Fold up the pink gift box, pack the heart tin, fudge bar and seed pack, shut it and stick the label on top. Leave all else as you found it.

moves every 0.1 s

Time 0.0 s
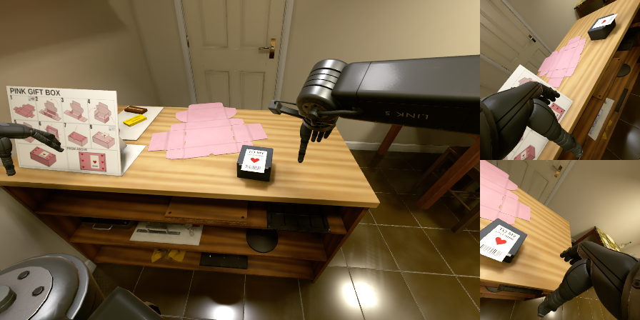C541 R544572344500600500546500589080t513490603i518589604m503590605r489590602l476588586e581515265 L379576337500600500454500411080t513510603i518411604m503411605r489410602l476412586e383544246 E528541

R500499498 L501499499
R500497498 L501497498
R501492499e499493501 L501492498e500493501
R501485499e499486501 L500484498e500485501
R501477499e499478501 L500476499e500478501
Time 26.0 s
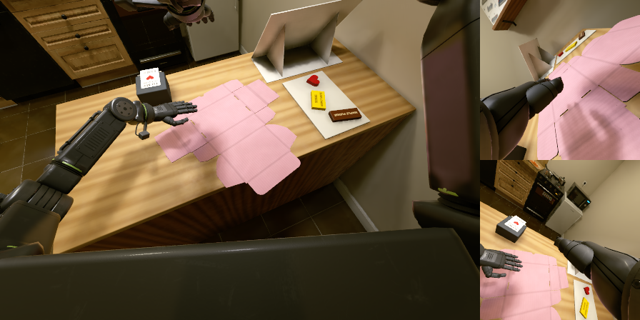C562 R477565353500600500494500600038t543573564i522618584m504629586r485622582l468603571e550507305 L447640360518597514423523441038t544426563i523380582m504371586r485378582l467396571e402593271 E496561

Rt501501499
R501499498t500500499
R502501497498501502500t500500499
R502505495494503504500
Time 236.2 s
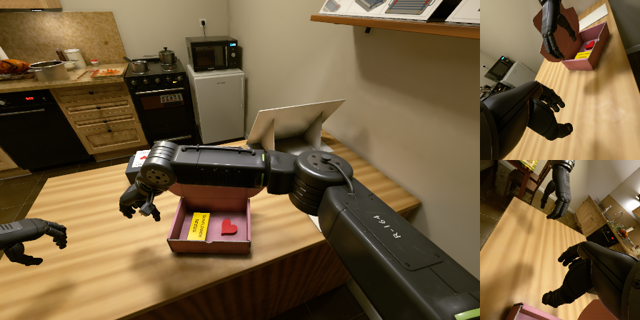C539 R441605321500600500401500517061t513503605i517576605m503576605r489576602l477577591e539563309 L396608299501600500448500414030t512482604i518439606m503439605r490439603l477437591e377555207 E496539

B483549477
B485543480
B488536483
R503499499 B491527487
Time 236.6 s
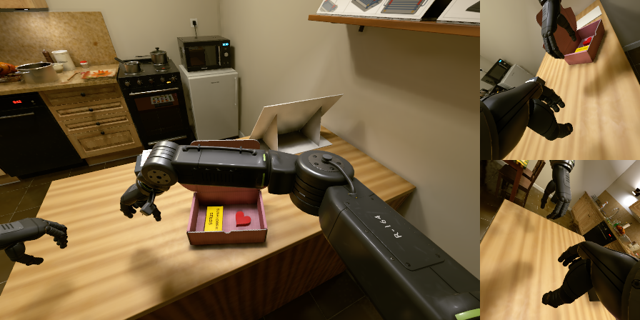C539 R442605321500600500401500517061t513503605i517576605m503576605r489576602l477577591e540563310 L397608299501600500448500414030t512482604i518439606m503439605r490439603l477437591e377555208 E496539

B494518491
B497509496
hold
hold
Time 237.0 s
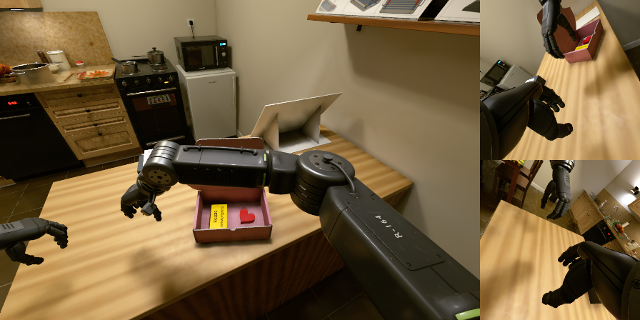C539 R442605321500600500401500517061t513503605i517576605m503576605r489576602l477577591e540563309 L397608299501600500448500414030t512482604i518439606m503439605r490439603l477437591e377555207 E496539

hold
hold
hold
hold
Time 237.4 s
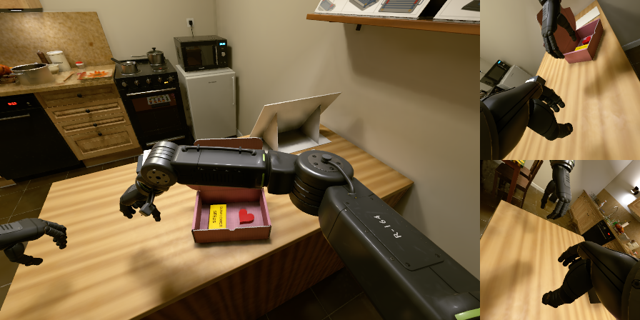C539 R442605321500600500401500517061t513503605i517576605m503576605r489576602l477577591e539563309 L396608299501600500448500414030t512482604i518439606m503439605r490439603l477437591e376555207 E496539

hold
hold
Lt500501500i500499500
Lt500505501i500493501m500496501r500502499
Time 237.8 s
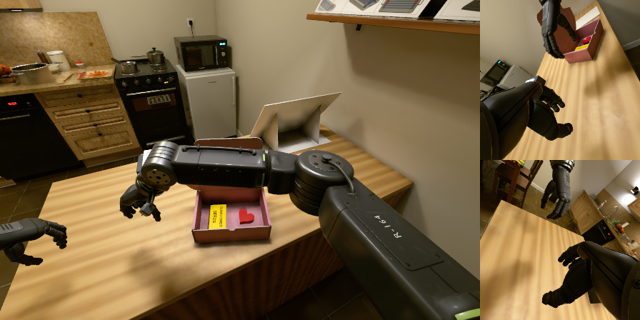C540 R442605321500600500401500517061t513503605i517576605m503576605r489576602l477577591e539563309 L396608299500600500448500414030t512482604i518439606m503439605r490439603l477437591e376555207 E496539

Lt500515501i501483501m501488501r500515491l501509498
Lt500523500i501479500m501479501r501525475l504524488
Lt500523498i502482498m502477499r502523461l505530470
Li501488498m501483499r502512467l503519464
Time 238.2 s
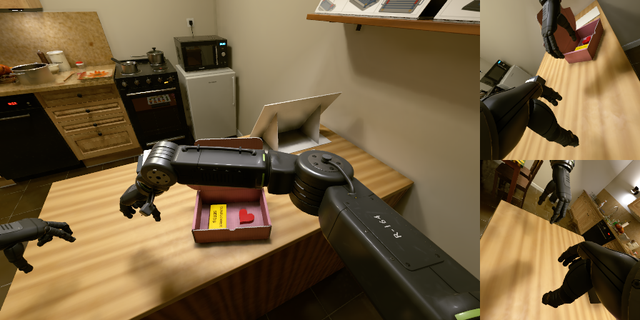C539 R442605321500600500401500517061t513503605i517576605m503576605r489576602l477577591e539563309 L396608299501600500448500414073t512504605i519417606m504419606r491464577l481461578e376555207 E496539

Lr500503482l500506473
Li500497499r500500495l500500490
Lr500500496l501500496
Lr500499497l501500498
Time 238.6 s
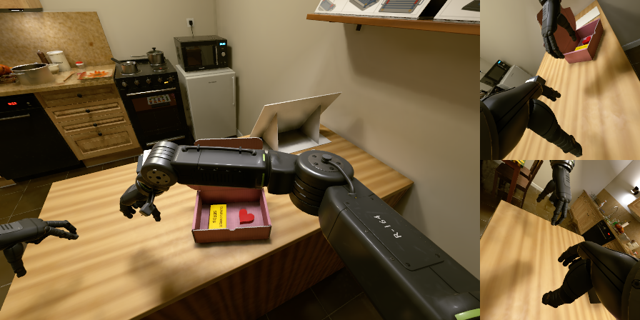C539 R442605321500600500401500517061t513503605i517576605m503576605r489576602l477577591e539563309 L396608299501600500448500414080t512510603i520412605m505411606r491467559l482468552e376555207 E496539

Ri500501500 Lr500499497
Rt500497500i501504500m500502500r501494500l500499500
Rt500492500i502508500m501507500r501474491l502484502 Lr500500499
Rt500489499i502509500m502511500r502460472l505462491
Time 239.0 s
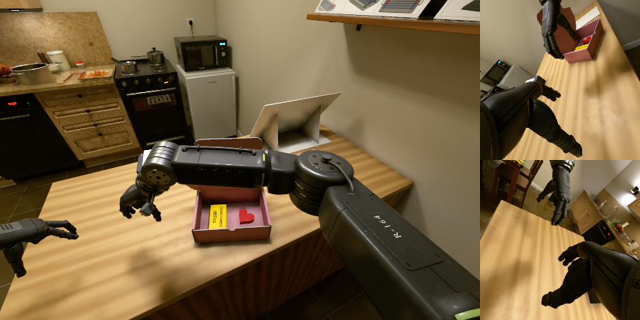C539 R442605321500600500401500517067t512499605i518580605m503579605r490566601l477572592e539563309 L396608299501600500448500414080t512510603i520412605m505411606r491466556l482468550e376555207 E496539

Rt500490499i502509499m502511500r502467458l506458470
Ri501505499l503475460
Rl501493471
hold
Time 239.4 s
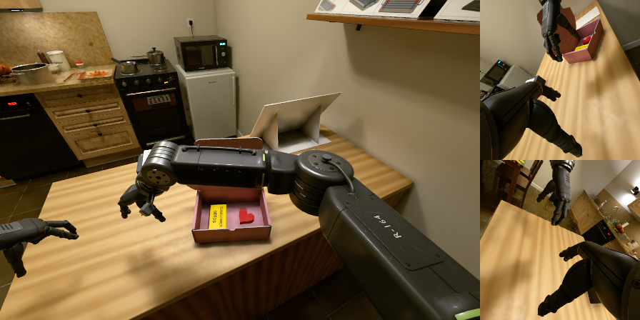C539 R442605321500600500401500517080t513490603i520589604m505589605r492534559l482532555e539563309 L396608299501600500448500414080t512510603i520412605m505411606r491466556l482468550e376555207 E496539

Rr500500498l500501496
Rr500500498l500501497
R511499501499501501500t500510501i500495501m500495500r500500497 L507498503500501499500t500491502i500505501m500505500
R531497505497503503500t500515501i500490501m500490500 L519496512499504495500t500485502i500511501m500510500
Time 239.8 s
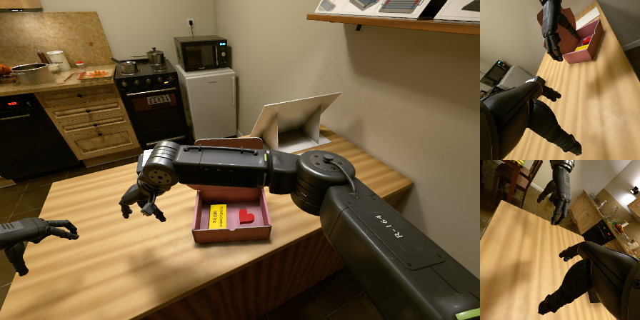C539 R443605321500600499402500518078t513495604i520586605m505587605r492533556l482533550e540563309 L398608300501600500448501415079t512506604i519416606m505413606r491466556l482468550e377555207 E496539

R551496510496504505500t500515501i500487501m500488500 L531493521498507492500t500485501i500511500m500511500
R563495512494505506500t500513500i500489500m500488500 L539491526497508490500t500490500m500511500
R566496513494506506500t500507500i500489500m500488500e566507498 L541491527497508490500t500492499i501506499m500511500
R565496512493506506500t500507500i500490500m500489500e565506493 L540491526497508490500t500496500i500510500m500512500
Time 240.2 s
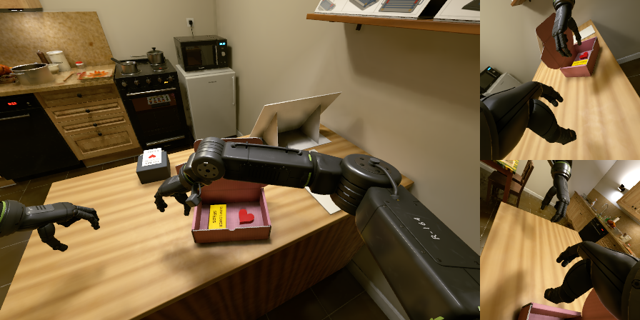C540 R463603325492599494403494524048t513509604i520570606m505571605r492533556l482533550e560566310 L410605308513599495440504420051t512492605i520427605m505428606r491466556l482468550e374556219 E496539

R564495511493506506500t500507500i500500499m500499500 L539492526498509490500t500495500i500505500m500505500
R564495511493505506500t500501500i500500499m500499500 L539492526498509490500t500496500i500505500m500505500
R565495512494505506500t500502500i500498500m500498500 L539492527498509490500t501492499m500504499l500500499
R565496512494505506500t501509499i500491500m500492499r500501498l500500499 L540492526498508490500t500500499i500501500m500502500
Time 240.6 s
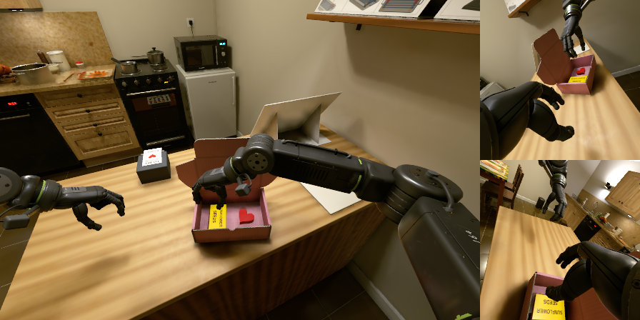C540 R485602329483598487406488531041t513513604i520567605m505567605r492533556l482533550e582568305 L424602318524597490432509427038t513485604i520434606m505435605r491466556l482468550e374556235 E496539

R566496512494505506500t500501500i500497500m500497500r500501500l501500500 L540492526498508490500t500495499i500504499m500503499
R565496511493505505500t500498500l501500500e547502472 L540492526498508490500t500502500i500501500m500499500
R565496512493506505500i500502500r500500501l500500501e544500470 L539492527498508490500
R565496512493506506500e539500470 L539492527498508490500l500500501
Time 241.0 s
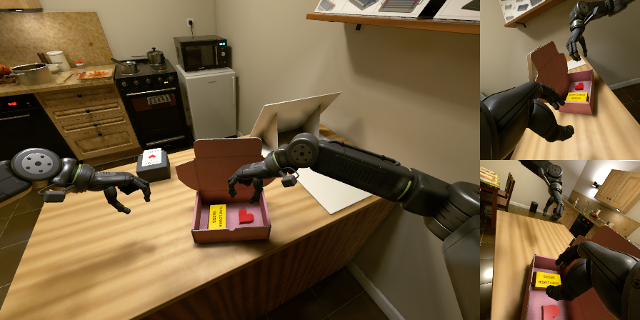C540 R507601333476595481409484539038t513514604i520565605m505565605r492534555l482533550e600570295 L438600328534593484427515434039t513486604i520435605m505435605r491466555l482468550e377558250 E496539

R565496512494506506500 L536492526497507490500e517504542
R565496512494505506500 L531491525497504489500e516502535
R565495512494505506500 L522488523497499489500e514502528
R565495511494505506500 L512487522497494488500
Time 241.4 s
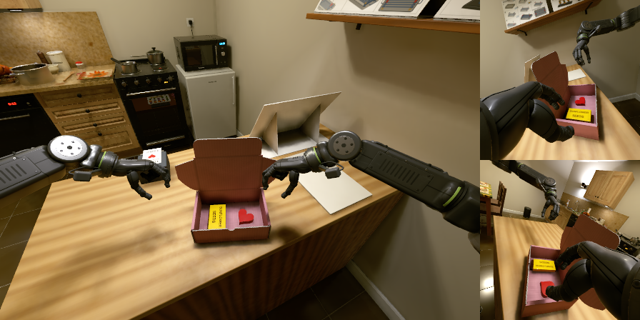C540 R529599338467591477413481546039t513513604i520565605m505565605r492534556l482533550e612570284 L448596337545587479427522436039t513487604i520435606m505434605r491466556l482468550e382558263 E496539

R556494513493507507500 L505486521497491488500
R539491517493509509500 L502486520496489488500
R521487521493511512500 L501486520496488488500
R506484524492512513500 L501486520496489488500
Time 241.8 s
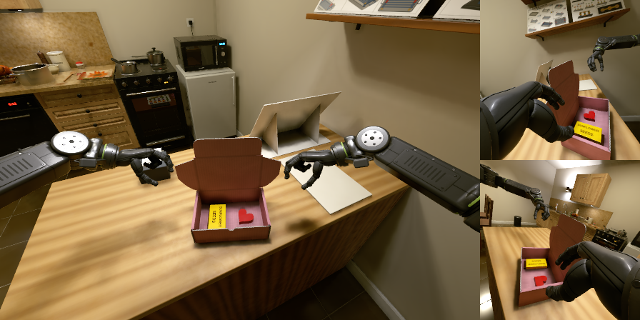C540 R542595344454585474422475557039t513513604i520565605m505565605r492534556l482533550e616570279 L449591344560578481439529426039t513487604i520435606m505434605r491466556l482468550e384560266 E496539

R498482526492513514500 L501486520496489487500
R495482526492514515500 L502486520496489487500e506511508
R494482526493515515500 L502486520496489487500e506515506
R494482525493515515500 L503486519496489488500e506516505
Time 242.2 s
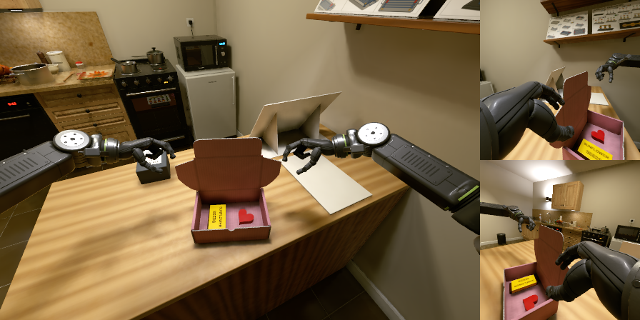C540 R540589354435572475438469572039t513513604i520565605m505565605r492534556l482533550e613572281 L451586352573567486454533417040t513487604i520435606m505434605r491466556l482468550e386563268 E496539

R494482525493515515500 L502486519496489488500e507515507
R494481526493514516500 L503486519496489488500e507514506
R494482526492514516500 L502486520496489488500e508514507
R493482525492514516500 L503487520496488487500e508514507
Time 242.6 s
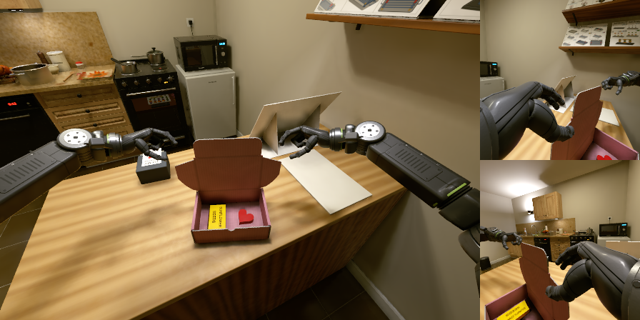C540 R537582364419556481457467584039t513513604i520565605m505565605r492534556l482533550e610574284 L452581360583555493471533411040t513487604i520435606m505434605r491466556l482468550e388568270 E496539

R495485521494513513500 L502489516496490489500e507512506
R496490512497508508500 L501492509
hold
hold
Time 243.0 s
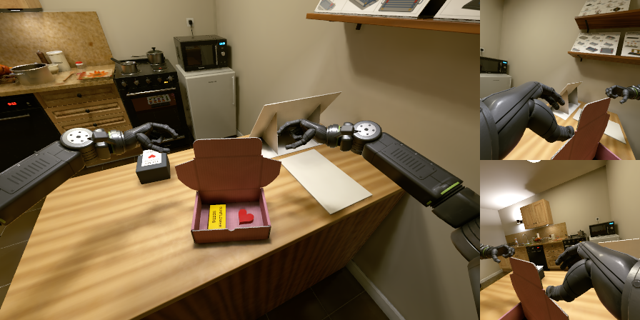C540 R536579368413547487468467589039t513513604i520565605m505565605r492534556l482533550e609575285 L452578363588548498479533408040t513487604i520435606m505434605r491466556l482468550e389571272 E496539

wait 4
R499499499
hold
hold
hold
Le503505502
L501499499e505513501
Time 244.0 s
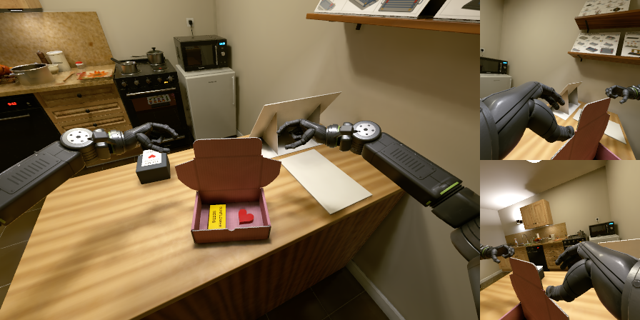C540 R535579369413547487468467589039t513513604i520565605m505565605r492534556l482533550e609575285 L452578363588548498480533408040t513487604i520435606m505434605r491466556l482468550e389571271 E496539

Le508521502
Le510524502
Le513527503
Le515528503
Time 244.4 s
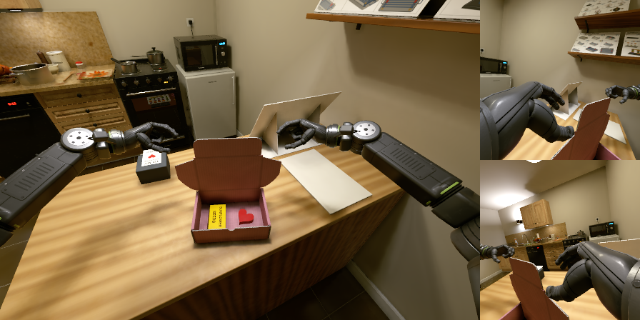C540 R535578369413548487468467589039t513513604i520565605m505565605r492534556l482533550e609575285 L452578363588548498479533408040t513487604i520435606m505434605r491466556l482468550e392579272 E496539

R500500498 L500500498e516527503
Le512518503
hold
hold
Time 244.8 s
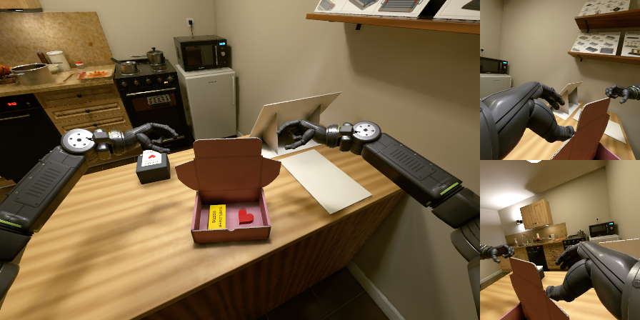C540 R535579368413547487468467589039t513513604i520565605m505565605r492534556l482533550e609575285 L452578363588548498480533408040t513487604i520435606m505434605r491466556l482468550e396586272 E496539

hold
hold
R499499499e496506502
Re493513502
Re490520502
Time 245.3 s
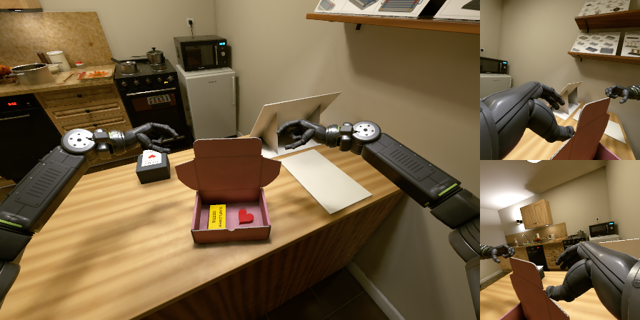C540 R535579369413548487468467589039t513513604i520565605m505565605r492534556l482533550e608576285 L452578363588548498480533408040t513487604i520435606m505434605r491466556l482468550e396586272 E496539

Re488523501
Re485525502
Re486521502
hold
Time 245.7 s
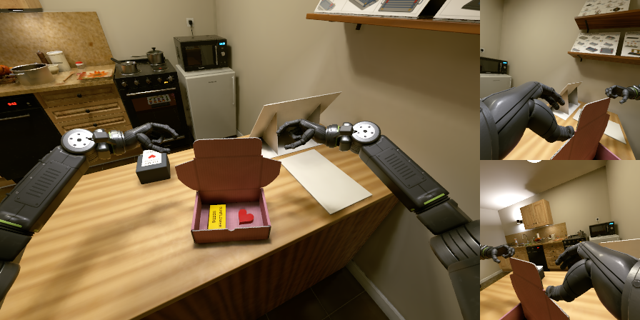C540 R535579369413548487468467589039t513513604i520565605m505565605r492534556l482533550e604584285 L452578363588548498480533408040t513487604i520435606m505434605r491466556l482468550e396586272 E496539

hold
hold
hold
R488501498 L512501500
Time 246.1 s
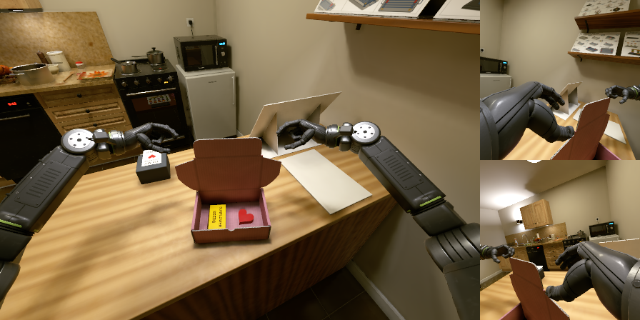C540 R535579369413547487468467589039t513513604i520565605m505565605r492534556l482533550e603586285 L452578363588548498480533408040t513487604i520435606m505434605r491466556l482468550e396586272 E496539

R476503498 L525503501
R466505498 L534505502
R464505498 L537505502
R464505497 L537505502
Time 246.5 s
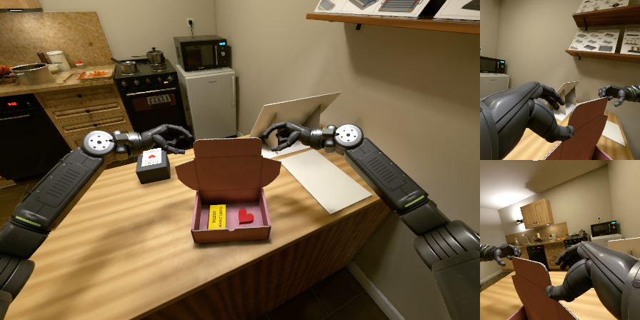C540 R524581368413548487468467589039t513513604i520565605m505565605r492534556l482533550e600587287 L464580364588548498479533408040t513487604i520435606m505434605r491466556l482468550e399587275 E496539

R466504497 L535504501
R477502497 L524503500
R488501498 L512501499
hold
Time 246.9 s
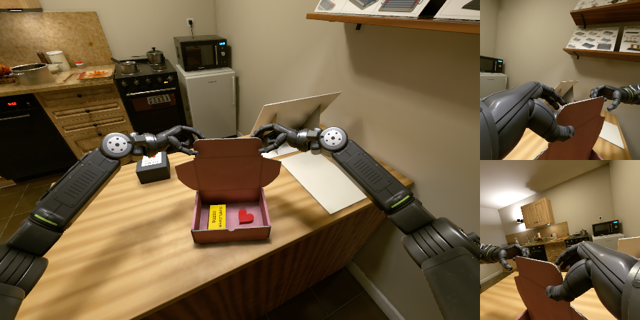C540 R516582368413547487468467589039t513513604i520565605m505565605r492534556l482533550e597588289 L472581365588548498479533408040t513487604i520435606m505434605r491466556l482468550e402589277 E496539

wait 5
L499499499
hold
hold
L500499498
hold
hold
Rt500505500i500495500m500495500 Lt500495500i500505500m500505500
